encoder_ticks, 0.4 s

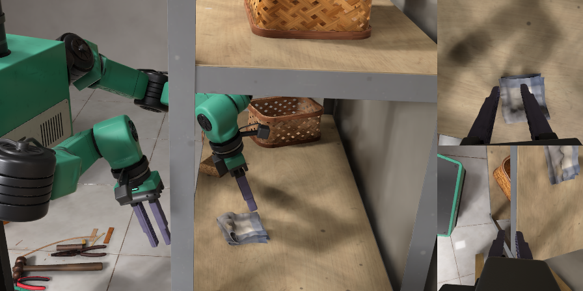R joints 94 24 -110 133 60 -77 13, 366 32 657, 32 7 -94, 93 19 33, 18. L joints 35 52 -32 105 -137 96 62, 480 253 646, 30 19 -93, 55 -84 1, 36. Torso joints 510. Camera 768 -787 1312, -30 85 -44, 94 34 3
3115,2316,793,3558,2729,1171,2201,18,2451,2637,1687,3241,491,3144,2751,36,510

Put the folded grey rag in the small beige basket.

3115,2335,793,3575,2734,1167,2208,18,2390,2699,1677,3364,430,3113,2834,36,510
